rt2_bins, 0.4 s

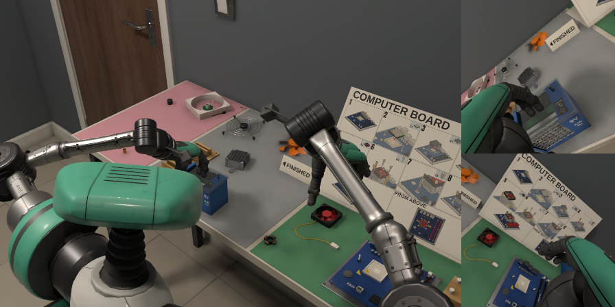R 499 -104 279, -1 0 -100, 100 0 -1, 96, tips 15 -12 123, 21 106 124, 4 106 125, -13 107 122, -28 104 102. L 472 291 100, 5 1 -100, -99 -10 -5, 59, tips 15 -10 124, 24 -84 125, 6 -84 125, -10 -40 66, -21 -39 60. Base. Camera -165 -515 901, 57 59 -58, 70 -71 -3

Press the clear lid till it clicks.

0 128 128 128 128 128 128 0 128 128 128 128 128 128 128 128 128 128 128 128 128 128 128 128 128 155 128 128 128 94 128 128 128 128 129 127 127 128 127 128 128 128 128 128 128 128 128 128
